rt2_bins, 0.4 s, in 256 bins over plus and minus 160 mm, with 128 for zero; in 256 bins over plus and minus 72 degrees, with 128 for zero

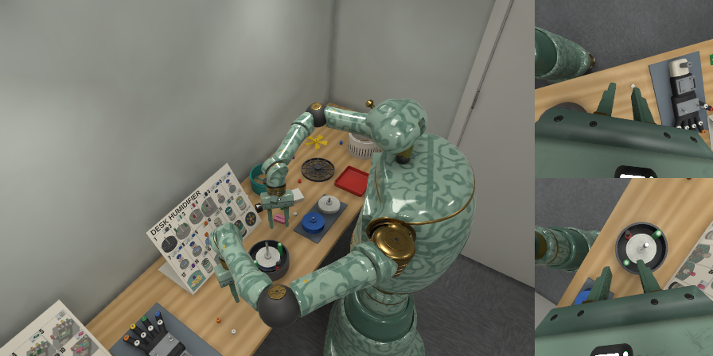R 412 21 188, -14 37 -92, 90 43 3, 45. L 434 334 214, -23 25 -94, 74 67 0, 28. Base. Camera 132 837 1251, 26 -67 -69, -95 -30 -6

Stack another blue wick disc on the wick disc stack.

0 87 57 113 128 128 128 151 128 128 128 128 128 128 189 128 128 128
